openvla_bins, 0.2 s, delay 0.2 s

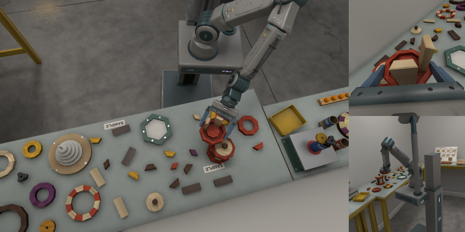R 168 61 1001, -42 88 23, -86 -46 20, 105. Base. Camera 1097, 6 -36 -93

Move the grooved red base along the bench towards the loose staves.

102 127 155 130 133 152 213 128 128 128
